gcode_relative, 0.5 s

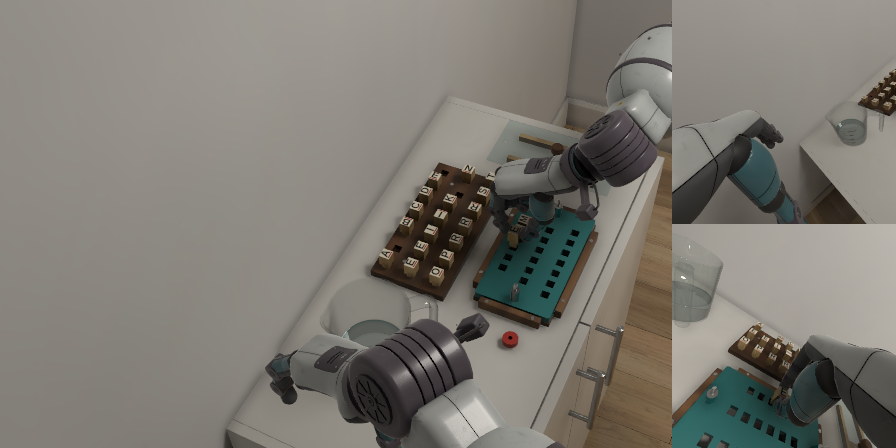R 639 51 67, 7 2 -100, 98 17 7, 4, tips 21 40 153, 24 74 155, 9 56 78. L 537 570 308, 0 1 -100, -100 0 0, 119, tips 22 14 152, 30 -130 154, 6 -130 154. Camera 138 923 1242, 48 -45 -75, -76 -64 -9

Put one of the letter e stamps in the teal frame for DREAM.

T1 G91 G1 X0.2 Y1.1 Z-6.8 A0.0 B0.0 C-1.2 S0.0
T2 G91 G1 X0.1 Y0.0 Z0.0
